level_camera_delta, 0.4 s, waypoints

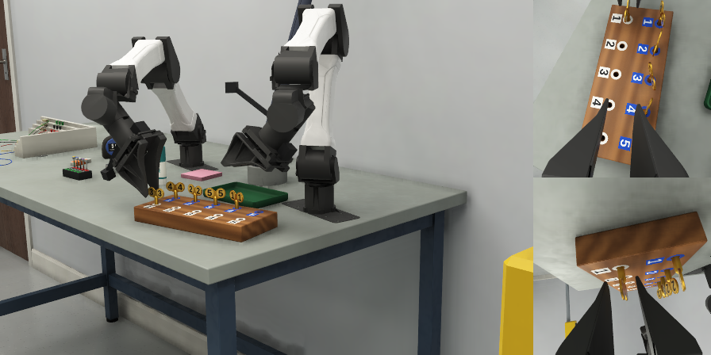R -254 369 1531, 59 69 -42, 58 0 82, 28. L -77 293 1445, -59 78 19, 54 20 82, 28. Camera 429, 0 22 98, 100 2 0

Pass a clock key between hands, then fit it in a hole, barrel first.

R503504497500500500500
